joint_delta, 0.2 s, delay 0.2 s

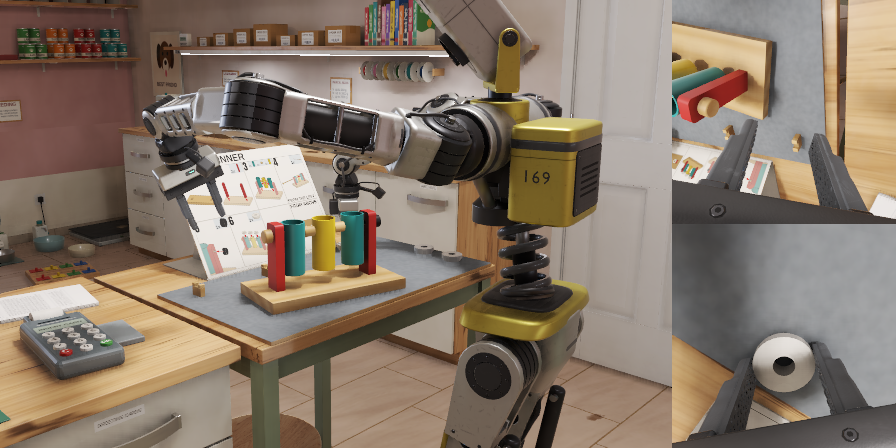R joints 92 30 -129 54 -64 62 157, 568 -299 889, 0 0 -100, -64 77 0, 49. L joints 117 56 -122 83 -51 74 -13, 489 287 1080, 1 -42 -91, 50 79 -36, 46. Torso joints 475. Base. Camera -492 1272 1390, 56 -80 -23, -82 -57 -1

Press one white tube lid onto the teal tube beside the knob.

R538515497543494515517490 L501501500502500500500500 B500500500
